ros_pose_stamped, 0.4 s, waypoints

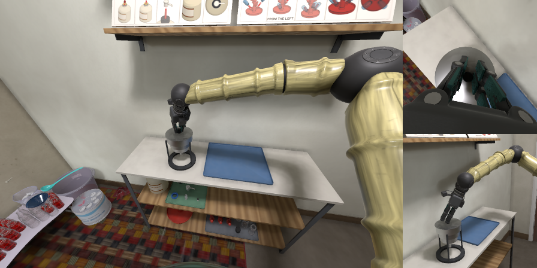R 706 249 232, 39 30 -87, 59 -80 -1, 20. Camera 137 17 597, 81 16 -56, 19 -98 0
pose: {position: {x: 0.7059, y: 0.2495, z: 0.2322}, orientation: {x: -0.919, y: -0.301, z: -0.242, w: 0.084}}
gripper: {position: 0.0205}

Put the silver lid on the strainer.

pose: {position: {x: 0.7055, y: 0.2493, z: 0.2317}, orientation: {x: -0.919, y: -0.301, z: -0.242, w: 0.084}}
gripper: {position: 0.0376}
